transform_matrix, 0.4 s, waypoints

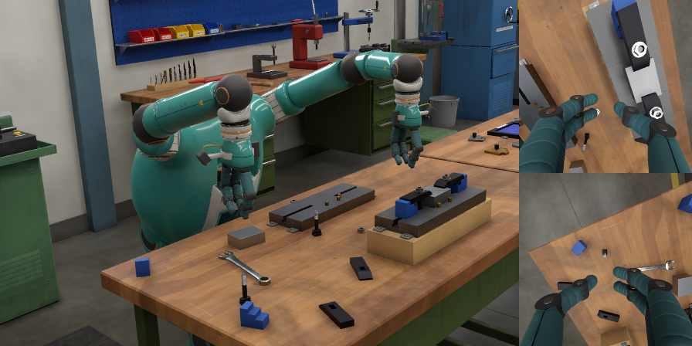R 610 -432 213, -1 0 -100, -94 33 1, 22, tips 0 -20 145, 12 19 147, -12 19 147. L 639 135 186, 0 0 -100, 91 -42 0, 22, tips 0 20 145, 12 -19 147, -12 -19 147. Base. Camera 1550 -1306 665, -68 68 -28, 71 70 -5
right matrix: -0.329 -0.944 -0.011 0.610 -0.944 0.329 -0.004 -0.432 0.007 0.009 -1.000 0.213; gripper: 0.022; thumb: 0.000 -0.020 0.145; index: 0.012 0.019 0.147; middle: -0.012 0.019 0.147
left matrix: 0.422 0.907 0.003 0.639 0.907 -0.422 0.000 0.135 0.001 0.003 -1.000 0.186; gripper: 0.022; thumb: 0.000 0.020 0.145; index: 0.012 -0.019 0.147; middle: -0.012 -0.019 0.147
base: 0.000 0.000 0.000

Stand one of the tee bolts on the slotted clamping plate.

right matrix: -0.331 -0.944 -0.011 0.613 -0.944 0.331 -0.003 -0.428 0.006 0.010 -1.000 0.062; thumb: 0.000 -0.021 0.145; index: 0.012 0.019 0.146; middle: -0.012 0.019 0.146
left matrix: 0.422 0.906 0.003 0.639 0.906 -0.422 0.000 0.135 0.001 0.003 -1.000 0.186; thumb: 0.000 0.021 0.145
